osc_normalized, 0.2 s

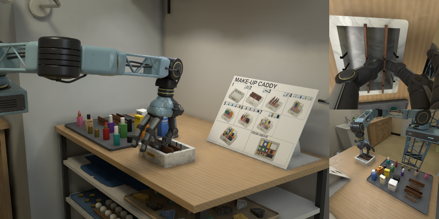R 590 -340 63, -12 -1 -99, -99 -8 12, 0, tips 0 -12 175, 30 94 176, 0 10 177, -30 94 176. Camera -156 -1680 544, 48 85 -22, 87 -50 -1

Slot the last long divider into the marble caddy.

[0.000, 0.000, -0.014, 0.000, 0.000, 0.000, 1.00, 0.000, 0.000, 0.000, 0.000, 0.000, 0.000, 0.000, 0.000, 0.000, 0.000, 0.000, 0.000]
